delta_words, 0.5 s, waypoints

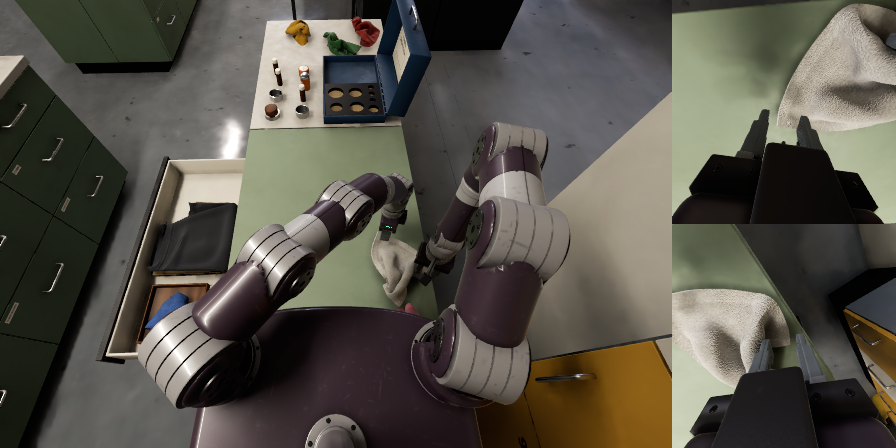R 268 853 327, 0 100 0, 93 0 -37, 35. L 157 845 460, 0 100 0, -22 0 -98, 41. Base. Head 0 60. Camera 1023, 0 87 50, 100 0 0

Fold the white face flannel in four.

R down 32 tipaway 0 L down 36 away 1 tipaway 0 B500500500
